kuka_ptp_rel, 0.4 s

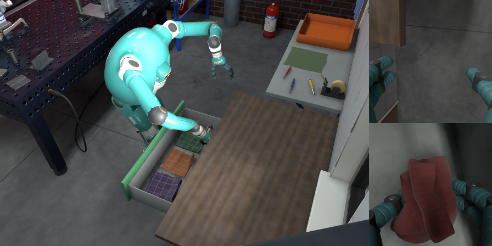R joints 88 58 -105 96 22 -29 118, 561 -176 615, 50 26 -83, 86 -24 45, 55, tips 0 -36 145, 12 35 147, -12 36 147. L joints 72 68 -39 130 68 -94 71, 465 194 861, 31 -7 -95, -95 -1 -31, 99, tips 0 58 146, 12 -58 147, -12 -57 147. Torso joints 396. Base. Camera 973 -1387 2078, -32 64 -70, 91 41 -4

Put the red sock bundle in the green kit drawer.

R: PTP_REL {A1 0.07, A2 0.28, A3 0.07, A4 0.57, A5 -0.01, A6 -0.30, A7 0.00}
R: GRIP(64.3)
R: SET_thumb({thumb_x 0.0, thumb_y -5.8, thumb_z -0.2})
R: SET_index({index_x 0.0, index_y 5.0, index_z -0.2})
R: SET_middle({middle_x 0.0, middle_y 4.3, middle_z 0.1})
L: GRIP(99.1)
